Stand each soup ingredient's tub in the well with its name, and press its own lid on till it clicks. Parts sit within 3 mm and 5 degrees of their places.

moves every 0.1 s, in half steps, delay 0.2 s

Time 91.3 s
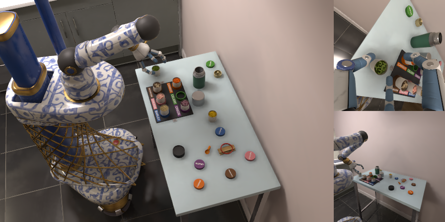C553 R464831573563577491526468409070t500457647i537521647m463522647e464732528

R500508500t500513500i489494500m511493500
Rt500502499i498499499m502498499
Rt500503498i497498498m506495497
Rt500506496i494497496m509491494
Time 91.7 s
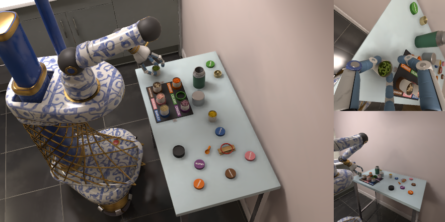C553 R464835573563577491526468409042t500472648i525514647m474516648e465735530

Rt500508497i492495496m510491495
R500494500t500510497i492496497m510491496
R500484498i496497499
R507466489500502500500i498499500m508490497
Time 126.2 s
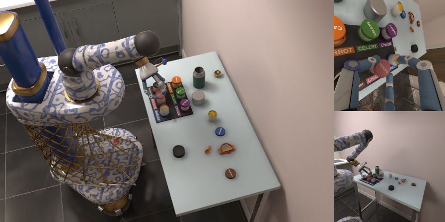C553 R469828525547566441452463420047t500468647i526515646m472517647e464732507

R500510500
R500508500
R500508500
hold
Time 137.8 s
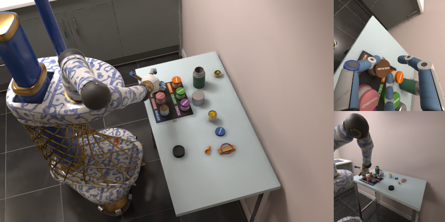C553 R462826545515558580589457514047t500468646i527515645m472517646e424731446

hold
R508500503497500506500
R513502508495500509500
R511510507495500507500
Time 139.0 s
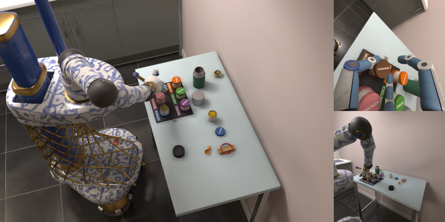C553 R464830546512561578591462515047t500468646i527515645m472517646e429732449

hold
R500502502
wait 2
R500500502t500501500m500499500
Rt500499500m499500500
R500498502t500498500i501501500m499501500
R500492502t500497500i502501500m498501500
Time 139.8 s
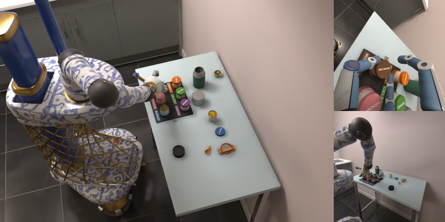C553 R464831546512561578591462515047t500469646i527515645m473518646e429733449

R500470500t500497500i503502500m497501500
R504452497500502502500t500494500i506503500m495502500
R525454477500510502500t500489500i511506500m490504500e478446515
R548470455502520502500t500485500i514509501m486506500e471462503
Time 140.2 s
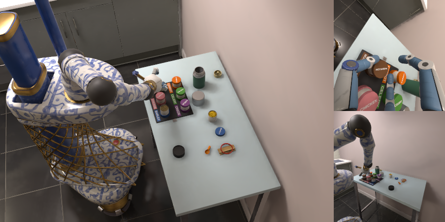C553 R464827546512561578591462515053t500465646i529516646m470520646e428730450

R557484443502534502500t500488500i512507501
R555494444500544502500
R550498450500548502500t500497500i503502500m497501500
R548500453500548502500
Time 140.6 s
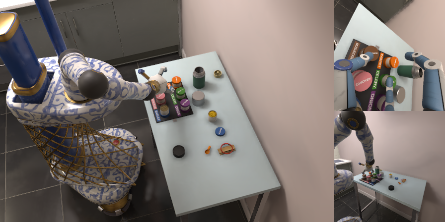C553 R472821539522562576593464502080t500451646i541524646m458525646e423722451

R546500457498550502500
R543500459498550504500
R541498459500550504500
R539498462500550502500
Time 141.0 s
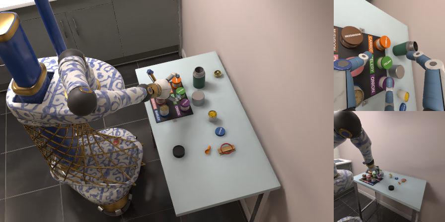C553 R483821529545563564589466471086t500448646i544525647m456526646e413732441

R539498462498550502500e477604475
R539498464498550502500e494590485
R540500467498550502500e513578495
R540500467498550502500
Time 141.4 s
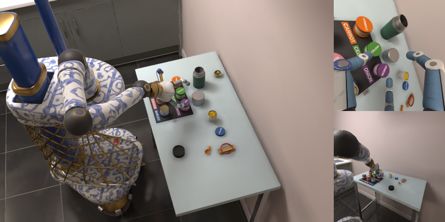C553 R493821519564565541572468439087t500448646i544526646m456526646e406750434

R538498466498550502500e539552511
R538498466498550502500e550544518
R540500469500550502500e556538521
R540500471500548502500e563526528
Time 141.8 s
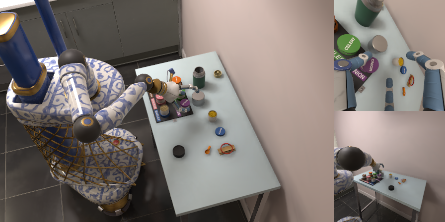C553 R502821511572567516547468418087t500448646i544526646m456526646e410763435

R540498469498548504500e569516533
R542498467498550504500e570512535
R544500467498550504500e570512539
R544500467498550502500e567512542
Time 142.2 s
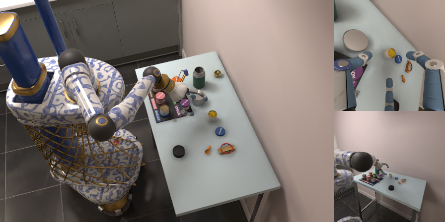C553 R510821503571569490517469407087t500448646i544526646m456526646e422769440

R547502465498548502500e563512544
R549506464498548502500
R551514462498550504500
R551520460498550504500
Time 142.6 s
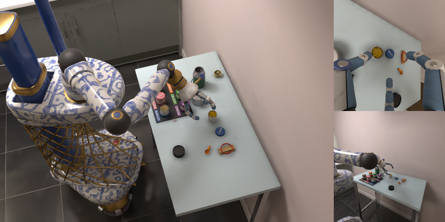C553 R519822495562571466485468406087t500448646i544526646m456526646e435771447

R551530460498548504500e556518557
R551542460498546502500e551528561
R545550465496536502500e542522553
R533550474498522500500e532500538
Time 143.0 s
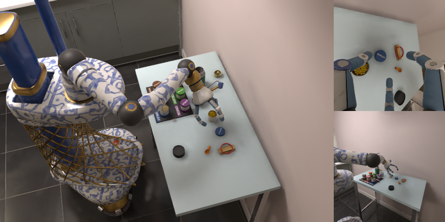C553 R529827486543572446454466418087t500448646i544526646m456526646e446774458

R520532486
R509510495
R502500500500500500500
hold
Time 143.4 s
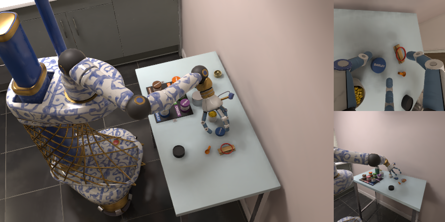C553 R535835481535572440443465426087t500448646i544526646m456526646e453775466

R500500500
R500502500t500503500i497499500m503498500
R504514498498498500500t500509500i493496500m508496500
R506524497t500512500i490494500m511494500
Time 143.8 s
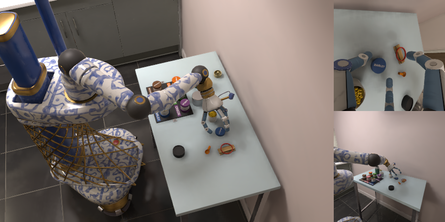C553 R535835481535572440443465426087t500448646i544526646m456526646e453775466

R504528497t500512500i490494500m510494500
R502524500t500512500i490494500m510494500
R500518500t500512500i490494500m510494500
R500512500t500512500i490494500m510494500
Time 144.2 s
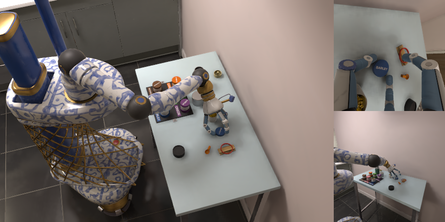C553 R536840480535571439443465426062t500461646i534520647m466520646e453777467

Rt500500499i499499500m501499500
R498506498t500499499i500500499m501497499
R498506498
hold
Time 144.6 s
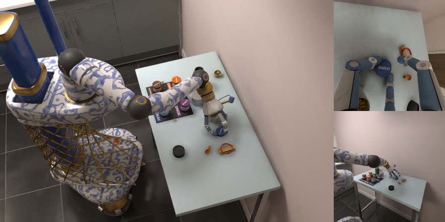C553 R536842480536571439443465426047t500469646i526515647m472519647e453778468

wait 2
R500500500
R498490502
R487470506
R472450513t500502500i499499500m502496499
R451430522e485472474
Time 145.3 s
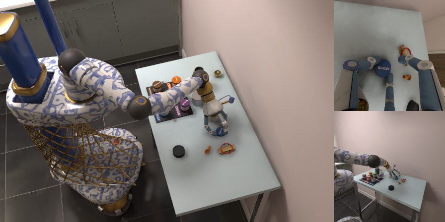C553 R536841480535571439443465426048t500468646i527515646m471517647e453778468

R432420532500500500500e487440472
R414430542e492404479
R402448546
R393470551e503386512
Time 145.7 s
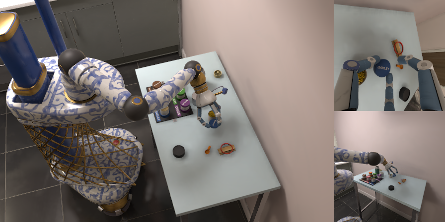C553 R527828485536571440444465425048t500467646i526515646m471516646e451770463

R389490553e510372533
R385496554e512382548
R383500554e512410550
R385506552e517428560
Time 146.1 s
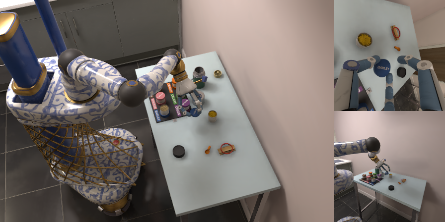C553 R505821495537570439444465425048t500467646i526515646m471516646e451747464

R391514549e522442567
R415524540e527478560
R442530527
R472524513502502502500
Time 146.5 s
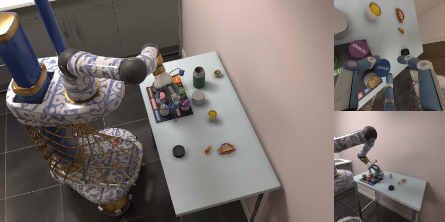C553 R482822505537571440444465425048t500467646i526515646m471516646e454732476

hold
hold
R500500500
hold
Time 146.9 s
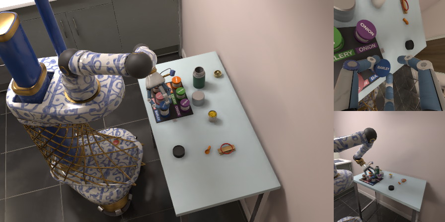C553 R474826508536571439443465425048t500467646i526515646m471516646e457734481

R498500498
R499502494
R499504494
R500508498
R500510500
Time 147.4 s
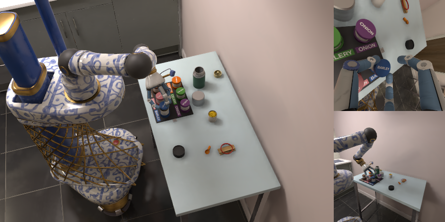C553 R474827508536571440443465425048t500467646i526515646m471516646e457734481

R500512500
R500512500
R500510500
R500508500
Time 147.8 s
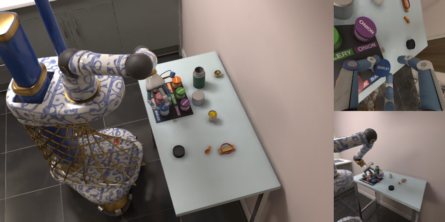C553 R474829508536571440443465425048t500467646i526515646m471516646e458735481

R500508500
hold
hold
hold
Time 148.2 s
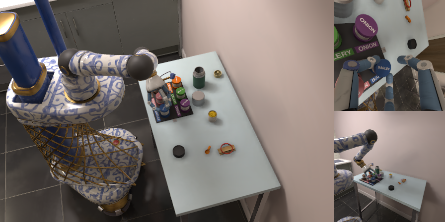C553 R474831508536571439443465425047t500468646i526515646m472517646e458736482

R500500500t500501500m501498500
R500498500t500499500m500499500
R500496500i501501500m499500500
R500492500t500498500i502501500m498501500
R500476500t500498500
R498460500e485472490
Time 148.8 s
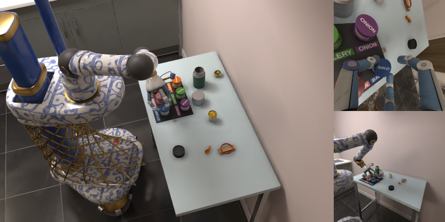C553 R474830508536571440443465425048t500467646i526515646m472518646e458736482

R498470498i503502500
R500488498i503502501m499499500
Rt500499500
hold
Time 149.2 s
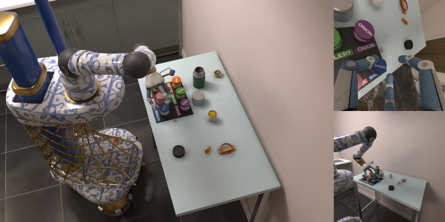C553 R473825508536571440443465425052t500465646i528516646m470519646e456732480

Rt500502500i498499500m502499500
R500494502502498502500t500508500i493496500m507496500
R500490502t500511500i489494500m510494500
R500492502504498502500t500512500i490494500m510494500
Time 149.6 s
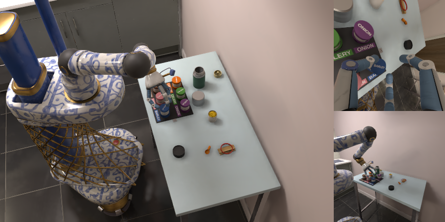C553 R474825508536571440443465425052t500466646i530517647m470517646e456732480

R502496502506498503500t500512500i489494500m510494500
R502498502506496503500t500502499i497498499m502499499
R500500502506496503500t500502499i495498498m504498498
R500506502504498502500t500503500i497499500m503498500
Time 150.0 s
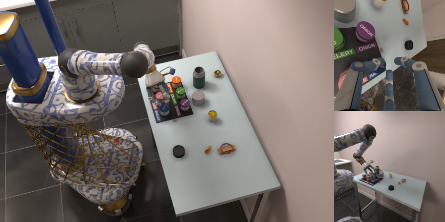C553 R474823508535574443445466423024t500480646i518510647m482510647e454730478

R500512502504498502500t500502500i497499499m502499500
R500520500t500501500m501499500
R500526500t500501501i499499501m500500501
R500530500t500501500i500499500m501500500e512528501
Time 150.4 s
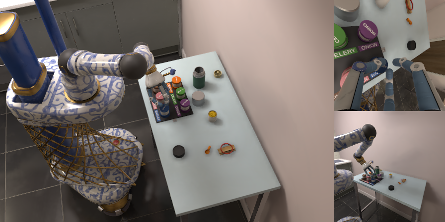C553 R474825509535576445448468421019t500482646i514509646m484509646e453730477

R500528500t500502499i499499499m502499499e510528499
R498526500t500501500i500500501m501500500
R498528500t500500501i498499500m501498500
R498524498
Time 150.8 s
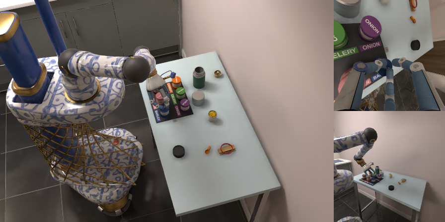C553 R474830509535576446448468421013t500487644i513507645m487509645e456734477

R498520496502500504500
Ri498499499
hold
hold
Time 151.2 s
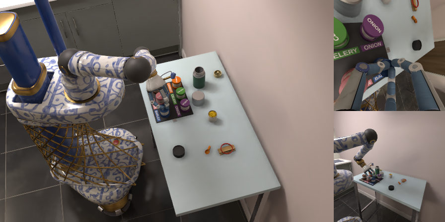C553 R474831509535576446448468421007t500493641i512507646m492511644e456736478

R497522494
R497526494
R497526494
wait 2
R495486493
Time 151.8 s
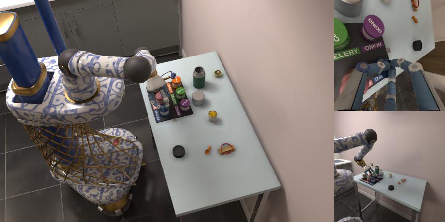C553 R474832510536576446448468421004t500494640i511506645m494511643e457736478

R492454499e479462489
R488446529500494500500t500494504m496498502e494470513
R482464564500488500500t500497502i503502502m497501502e519488545
R480490582500486500500e536508569
